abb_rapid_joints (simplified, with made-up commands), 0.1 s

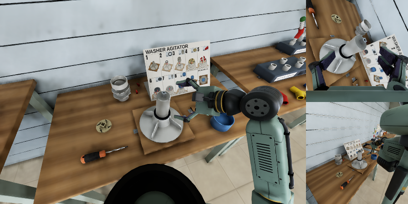R joints 99 55 -53 137 109 -86 116, 566 -83 243, 52 64 -56, 79 -11 60, 112. Torso joints 600. Base. Head 2 49. Camera 234 2 607, 66 2 -75, 3 -100 0
MoveAbsJ [98.8,55.4,-53.2,136.6,108.9,-86.2,116.4], v10, fine, tool0;
g_MoveTo 112.3;
Set_torso [600.4];
Set_base [0.0,0.0,0.0];
Set_head [1.8,48.7];

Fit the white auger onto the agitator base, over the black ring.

MoveAbsJ [91.3,62.2,-46.2,137.0,107.7,-86.3,98.4], v300, fine, tool0;
Set_base [0.1,-0.1,0.0];
